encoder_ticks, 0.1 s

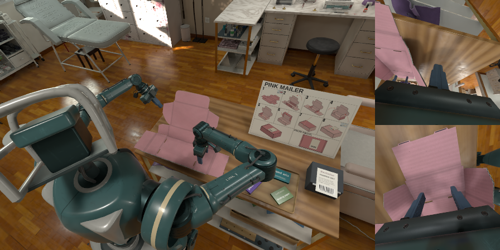R joints 83 37 -101 105 81 -77 -20, 424 -134 37, -1 0 -100, -100 1 1, 64. L joints 77 39 -75 58 108 -75 -76, 610 221 117, 10 -54 -84, 100 3 9, 0. Torso joints 427. Base. Camera -60 -378 897, 56 36 -74, 43 -89 -10
2992,2470,900,3244,2971,1170,1820,64,2919,2488,1191,2709,3275,1198,1183,0,427,0,0,2048

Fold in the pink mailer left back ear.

2982,2376,911,3207,2968,1160,1877,60,2848,2524,1200,2733,3324,1220,1129,0,427,0,0,2048
